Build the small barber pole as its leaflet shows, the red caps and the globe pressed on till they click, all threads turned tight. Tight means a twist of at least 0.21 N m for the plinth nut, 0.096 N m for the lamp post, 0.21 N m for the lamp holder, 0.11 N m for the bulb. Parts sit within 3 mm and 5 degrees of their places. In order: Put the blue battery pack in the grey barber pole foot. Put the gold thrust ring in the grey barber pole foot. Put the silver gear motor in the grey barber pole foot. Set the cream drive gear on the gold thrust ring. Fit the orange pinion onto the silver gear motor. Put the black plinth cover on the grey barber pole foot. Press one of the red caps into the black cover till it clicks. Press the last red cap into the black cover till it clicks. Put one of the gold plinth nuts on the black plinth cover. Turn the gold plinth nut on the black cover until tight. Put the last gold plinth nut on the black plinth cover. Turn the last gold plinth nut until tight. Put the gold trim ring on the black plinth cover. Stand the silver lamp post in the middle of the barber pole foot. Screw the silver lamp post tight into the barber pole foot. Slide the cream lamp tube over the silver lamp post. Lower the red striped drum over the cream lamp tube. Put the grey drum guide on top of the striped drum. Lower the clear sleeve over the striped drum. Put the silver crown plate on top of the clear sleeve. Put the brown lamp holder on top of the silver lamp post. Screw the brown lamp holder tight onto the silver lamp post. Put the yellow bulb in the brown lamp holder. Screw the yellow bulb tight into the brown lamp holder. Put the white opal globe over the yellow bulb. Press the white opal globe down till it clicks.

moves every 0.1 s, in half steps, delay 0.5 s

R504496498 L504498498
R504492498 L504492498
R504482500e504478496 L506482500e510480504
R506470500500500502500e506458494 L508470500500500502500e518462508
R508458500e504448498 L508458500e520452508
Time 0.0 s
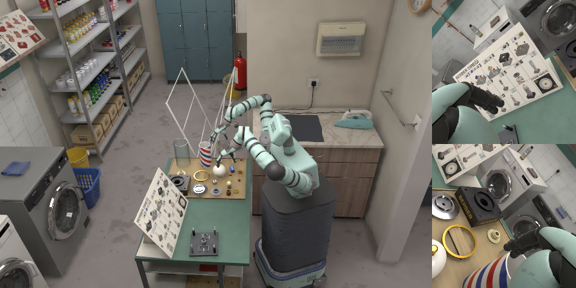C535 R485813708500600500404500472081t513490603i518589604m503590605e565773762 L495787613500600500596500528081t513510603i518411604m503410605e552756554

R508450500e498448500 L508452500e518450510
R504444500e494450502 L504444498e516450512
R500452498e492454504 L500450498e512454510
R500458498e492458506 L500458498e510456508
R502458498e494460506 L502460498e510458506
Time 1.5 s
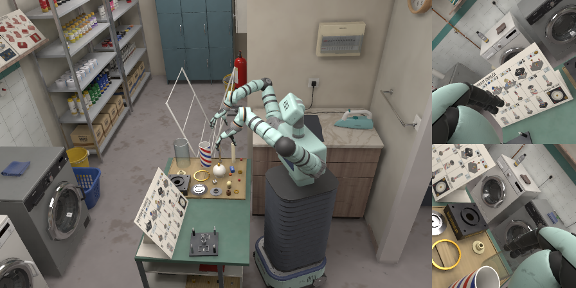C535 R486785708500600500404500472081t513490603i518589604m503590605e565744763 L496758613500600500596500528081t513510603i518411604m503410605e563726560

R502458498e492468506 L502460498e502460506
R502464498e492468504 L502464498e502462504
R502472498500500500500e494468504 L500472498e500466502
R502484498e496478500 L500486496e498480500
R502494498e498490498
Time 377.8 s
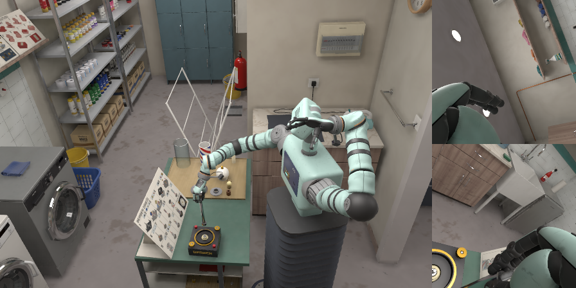C535 R460803557500600501435501424007t514527604i521545605m506549606e509779639 L557658479429521433568544442081t513510603i518411604m503410605e595691431

R503498503498498502500
hold
R502496502500500500500
R502496502
R502496502500500502500
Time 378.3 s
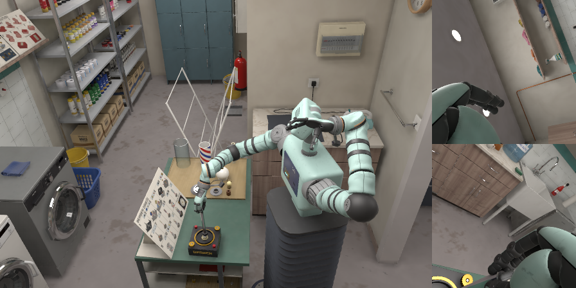C535 R462804544500600500442500418007t514527604i520545605m506549606e505780627 L557659479429521433568544442081t513510603i518411604m503410605e595691431

R503498503499500504500
R503500503
R503498503500500502500
hold
hold
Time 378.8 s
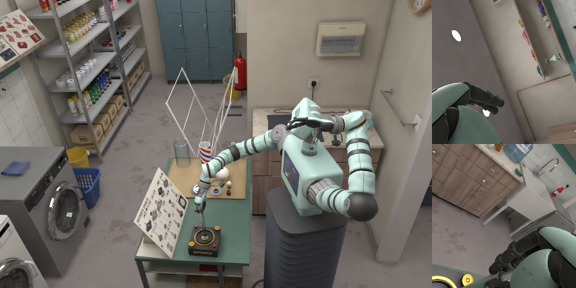C535 R462805544500600500443500418007t514528604i520546605m505548606e505780627 L557658479429521433568544442081t513510603i518411604m503410605e595691431

hold
hold
hold
R503498503
Rt500518493m499488494
R503496503
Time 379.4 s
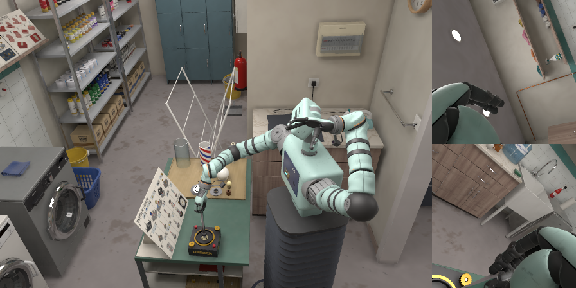C535 R462805544498600500443499418007t514528604i520546605m505548606e506781628 L557658479429521433568544442081t513510603i518411604m503410605e595691431

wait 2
R503498497
R503498495
R501496496
hold
R502496502
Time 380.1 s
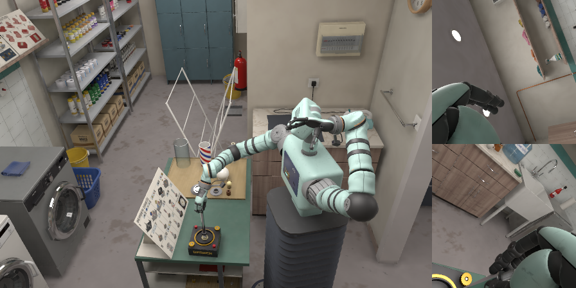C535 R462805545498600500443499418007t514528604i520546605m505548606e506781628 L557658479429521433568544442081t513510603i518411604m503410605e595691431

Rt499518494i499493498
hold
R502500502
R502504500
R502506500
